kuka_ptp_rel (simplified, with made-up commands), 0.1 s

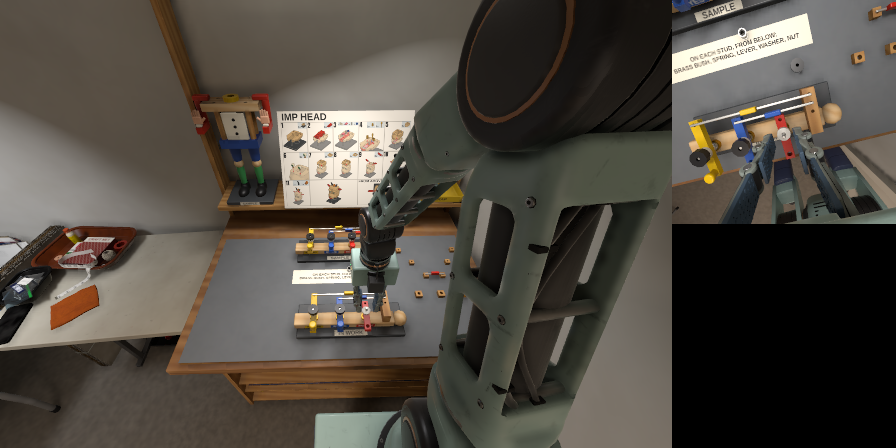R joints 1 15 9 137 -4 29 12, 342 45 988, -1 0 -100, 0 -100 0, 31. Torso joints 446. Base. Camera 2 133 1587, 73 -2 -68, -2 -100 0

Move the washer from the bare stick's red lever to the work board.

PTP_REL {A1 -0.17, A2 0.81, A3 -0.19, A4 0.11, A5 -0.31, A6 -0.92, A7 0.27}
